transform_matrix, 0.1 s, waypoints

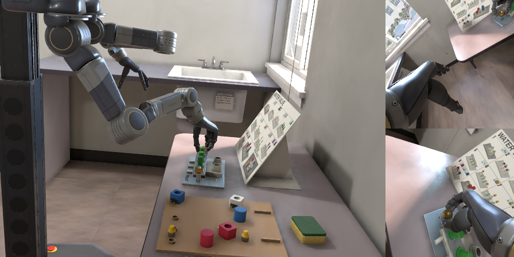R 531 44 61, 0 -1 -100, 86 52 -1, 28, tips 15 25 125, 24 69 126, 6 68 126, -10 40 66, -22 39 60. L 244 438 205, 0 0 -100, -100 0 0, 96, tips 15 12 123, 21 -106 124, 4 -106 125, -13 -107 122, -28 -104 102. Base. Camera 305 -1387 556, 12 95 -28, 99 -10 8
right matrix: -0.517 0.856 -0.003 0.531 0.856 0.517 -0.006 0.044 -0.004 -0.006 -1.000 0.061; gripper: 0.028; thumb: 0.015 0.025 0.125; index: 0.024 0.069 0.126; middle: 0.006 0.068 0.126; ring: -0.010 0.040 0.066; little: -0.022 0.039 0.060
left matrix: 0.000 -1.000 -0.002 0.244 -1.000 0.000 0.000 0.438 0.000 0.002 -1.000 0.205; gripper: 0.096; thumb: 0.015 0.012 0.123; index: 0.021 -0.106 0.124; middle: 0.004 -0.106 0.125; ring: -0.013 -0.107 0.122; little: -0.028 -0.104 0.102
base: 0.000 0.000 0.000

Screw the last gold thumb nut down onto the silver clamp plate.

right matrix: -0.484 0.875 0.000 0.533 0.875 0.484 -0.005 0.044 -0.004 -0.003 -1.000 0.061; gripper: 0.020; thumb: 0.016 0.033 0.123; index: 0.024 0.065 0.124; middle: 0.006 0.064 0.124; little: -0.021 0.039 0.059
left matrix: 0.000 -1.000 -0.001 0.244 -1.000 0.000 0.001 0.438 -0.001 0.001 -1.000 0.205
